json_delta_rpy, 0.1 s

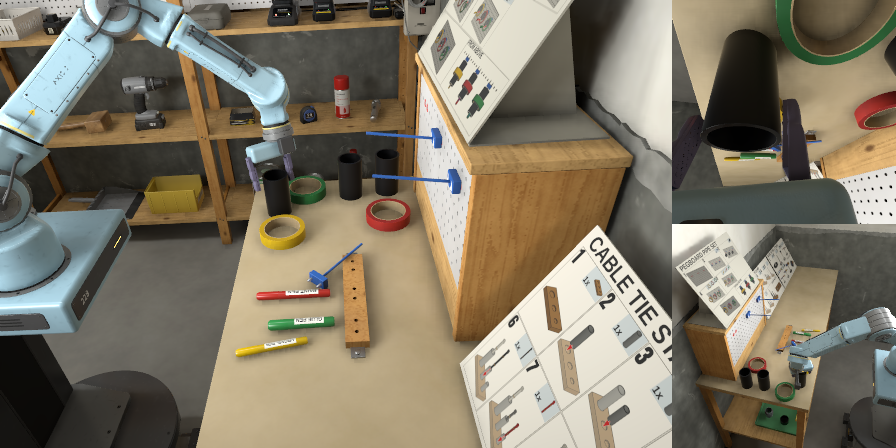R 575 234 87, 14 -22 -97, 87 50 1, 72. Camera 705 -761 643, -2 82 -57, 100 -1 -5

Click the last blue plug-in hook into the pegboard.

{"arm": {"position": {"x": 1.7, "y": -2.0, "z": 10.5}, "rotation": {"roll": -1.1, "pitch": 1.9, "yaw": 2.5}, "grip": 0.99}}
